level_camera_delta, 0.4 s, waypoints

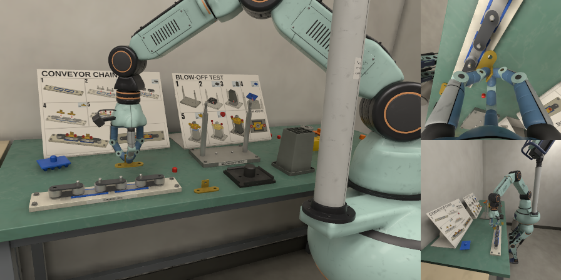R -197 311 763, 0 100 -1, -41 0 91, 0, tips 0 -9 146, 6 5 145, -5 5 146. Base. Camera 394, 2 31 95, 100 -7 0

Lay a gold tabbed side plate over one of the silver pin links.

R501500497500500500500t500513493i487491490m515490490 B500500500
